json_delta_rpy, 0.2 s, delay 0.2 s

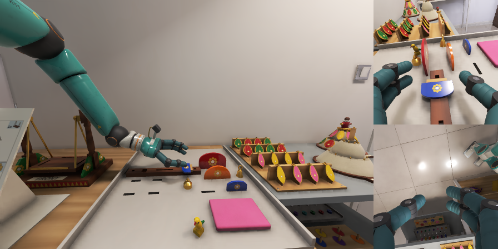R 363 -407 328, 1 1 -100, -65 76 0, 29, tips 0 -24 145, 12 23 146, -12 23 147. L 453 375 84, 70 -63 -33, -70 -70 -15, 67, tips 0 43 145, 12 -41 146, -12 -42 147. Base. Head 46 11. Camera 173 67 285, 68 70 -20, 72 -70 0

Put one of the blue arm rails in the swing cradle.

{"right": {"grip": 0.24}, "left": {"position": {"x": 2.1, "y": -2.6, "z": -13.9}, "grip": 0.54}}
